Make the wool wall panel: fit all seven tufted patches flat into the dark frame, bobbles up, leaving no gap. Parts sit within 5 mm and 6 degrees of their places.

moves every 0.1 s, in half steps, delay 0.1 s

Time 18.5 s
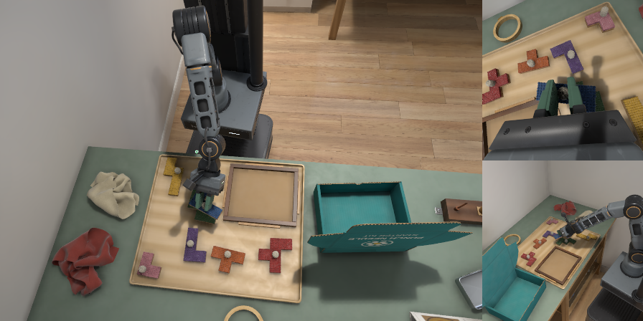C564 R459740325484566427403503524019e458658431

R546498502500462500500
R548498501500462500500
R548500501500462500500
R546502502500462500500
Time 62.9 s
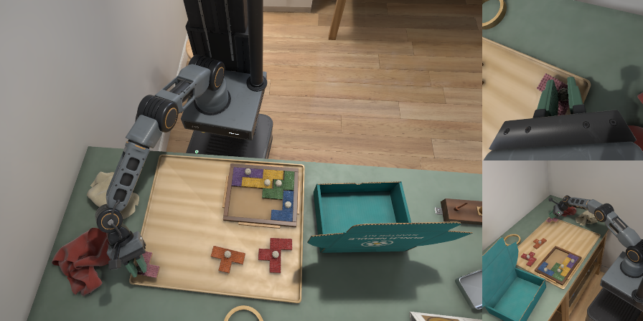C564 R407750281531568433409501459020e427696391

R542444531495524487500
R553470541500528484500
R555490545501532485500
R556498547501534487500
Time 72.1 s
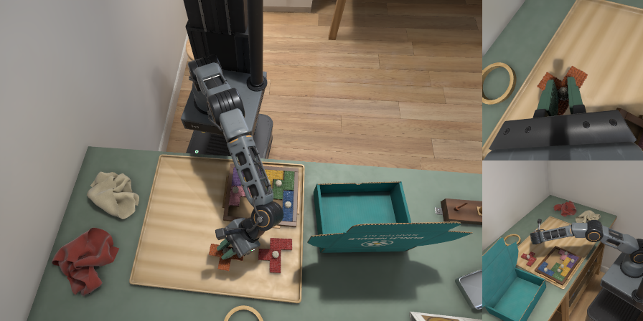C564 R472746292434563459447498584020e477693391

R505484505502464508500
R506484507502464508500
R506486509501464506500
R507488511501464506500
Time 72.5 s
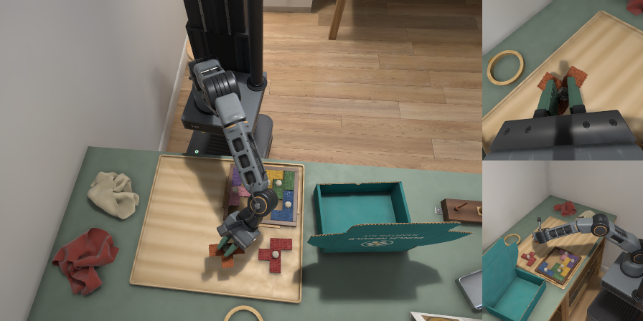C564 R473742293443560443426493567020e475682398

R509490510501464506500
R509492510503464505500
R507494511503464503500
R509494512501464504500
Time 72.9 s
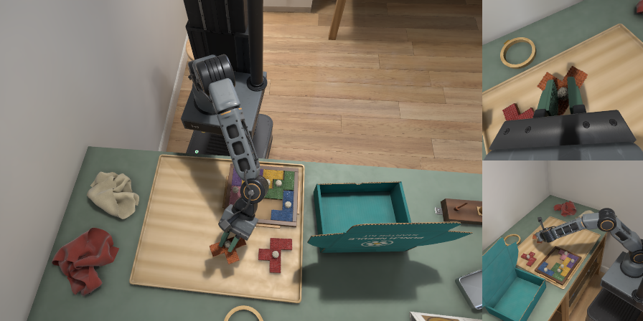C564 R475740296459559430411489543020e471674405

R509496512501464504500
R509498512503464503500
R509498512503464503500
R511500514502464501500
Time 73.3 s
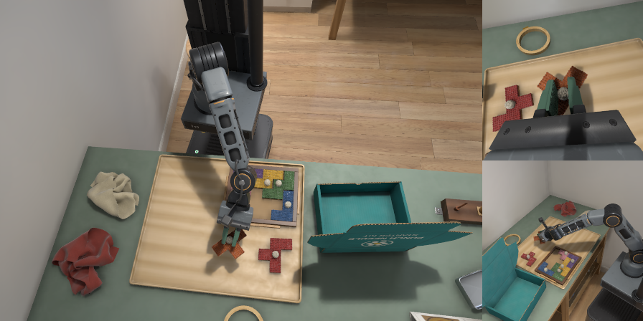C564 R477739298478559422402486516020e467669410

R509500514502462501500
R509500514500462502500
R509500514500464502500
R509502514502464501500
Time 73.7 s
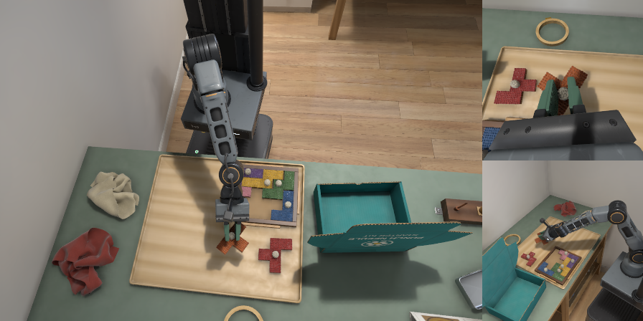C564 R479739302501560420402484488020e463666414

R509500514502464501500
R510500516502464500500
R508500517502464500500
R508500517502464501500
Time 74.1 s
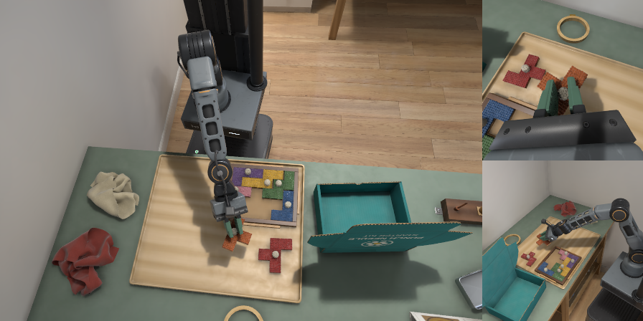C564 R481739305522561424409484461020e460665416

R510500516500464502500
R510500516500464500500
R508502517502464500500
R508500517502464501500
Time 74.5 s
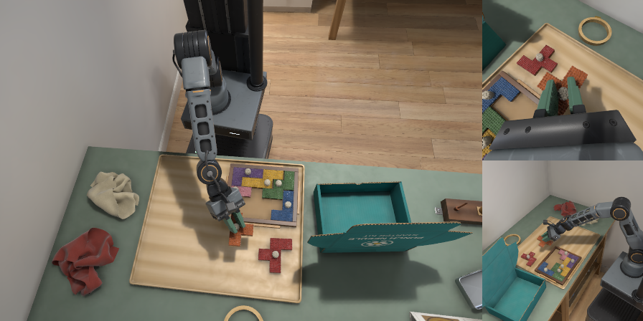C564 R484739309544561435426484435020e457665415

R510500516502464501500
R508500517502464500500
R508502519502464500500
R508500519502464500500
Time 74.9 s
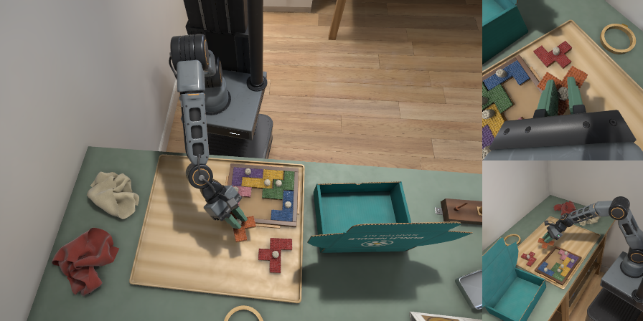C564 R485739313559562448444485418020e455667413

R506502519502464500500
R506502517502464501500
R506502517502466501500
R506504519504466501500
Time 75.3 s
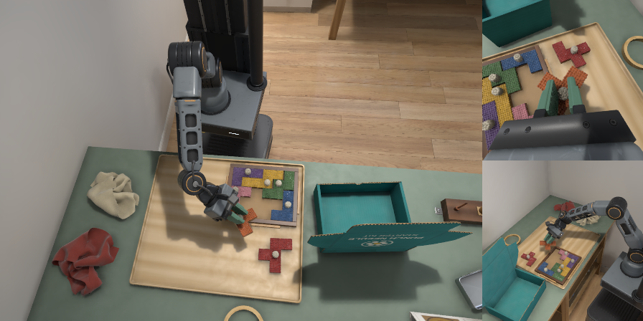C564 R487740317570563467469486406020e454669409

R506504519504464499500
R506504519504464499500
R504506519504464501500
R504508519504464501500
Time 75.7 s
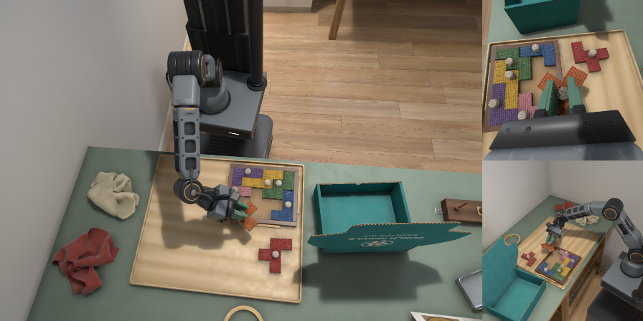C564 R488740321576564489495488401020e453674403

R504510519506464501500
R504510518507464503500
R504510516507464503500
R502512516506466501500
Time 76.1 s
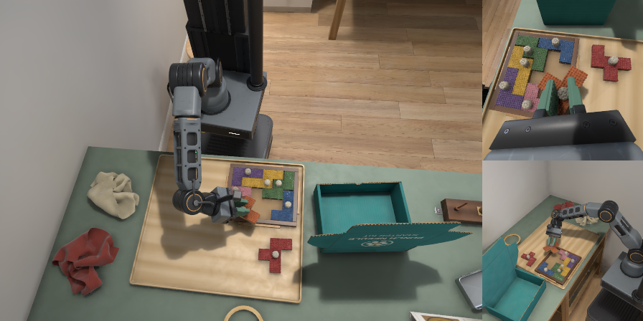C564 R489743326574565516527494404020e454680397

R501516514506466501500
R501518512509466502500
R500524510509470502500
R500528508507476503500
